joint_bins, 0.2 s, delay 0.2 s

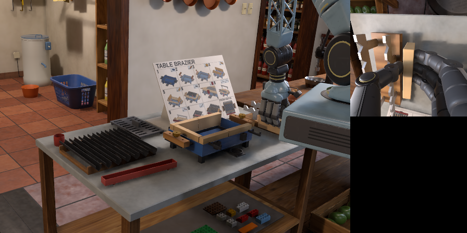R joints 35 39 -13 131 -21 5 -97, 371 -399 78, -6 -20 -98, 27 94 -21, 15, tips 0 -20 175, 30 18 178, 0 18 178, -30 19 178. Torso joints 630. Base. Camera -73 1109 599, 49 -80 -33, -84 -54 5

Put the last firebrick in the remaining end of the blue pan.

121 112 132 130 139 143 125 1 128 128 128 128 128 128 128 128 128 128 128 128 129 128 128 128
